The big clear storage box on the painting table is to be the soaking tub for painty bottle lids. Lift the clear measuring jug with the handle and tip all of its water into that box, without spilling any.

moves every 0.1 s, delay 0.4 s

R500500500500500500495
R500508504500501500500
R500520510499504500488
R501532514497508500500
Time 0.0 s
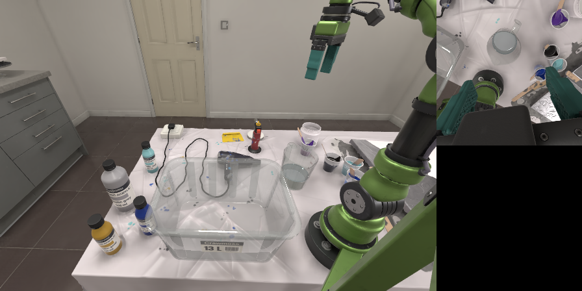C536 R575540390500600500573500569094e589511319

R501539516496513500492
R501542515496516499500
R501542514495516499493
R501542512495516499500
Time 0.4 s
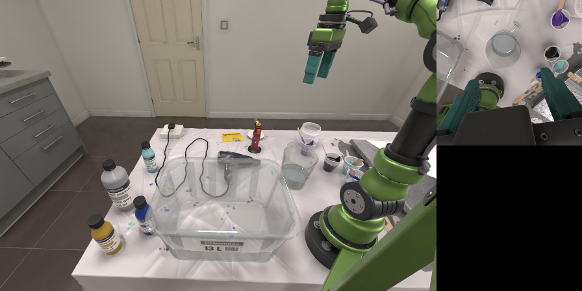C536 R575547394500600498576501564082e589511321

R501542509495517498493
R500541506496517498500
R500540504496516498500
R500539502496516497500
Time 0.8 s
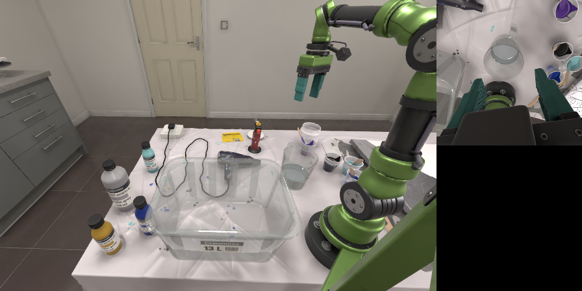C536 R576565400500600491589504545067e587512328

R501537500495516497500
R501534499496514498500
R501530497497512498500
R500526496498508498500
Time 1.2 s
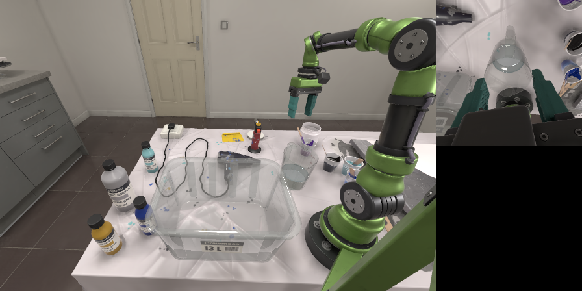C536 R576583402501599484598503521060e586513335

R499521496499504499500
R500513498
R500505499
hold
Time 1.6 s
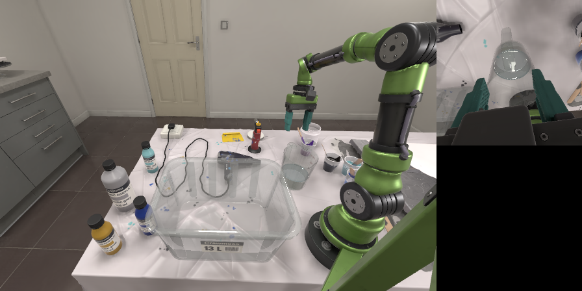C536 R576596401501598479600500504060e585514340

hold
R500511500499500500500
R500522500498500500500
R501532499498500500500
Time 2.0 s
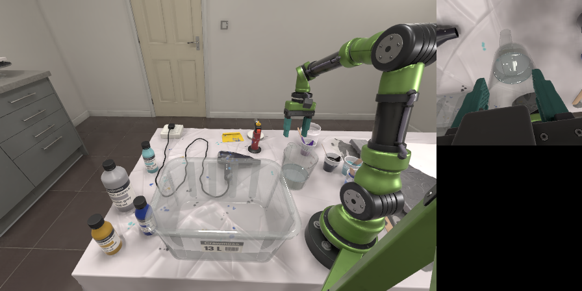C536 R576600400500598478600500502060e585515341

R501535498498500500500
R501535496
R500532496
R500527496
R500521495
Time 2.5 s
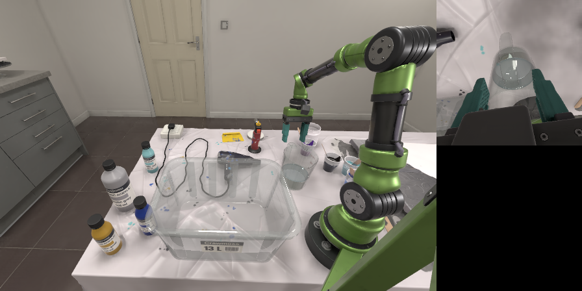C536 R576610400501597476600500503060e584517347

R500514496
R500509498
R500505499
hold
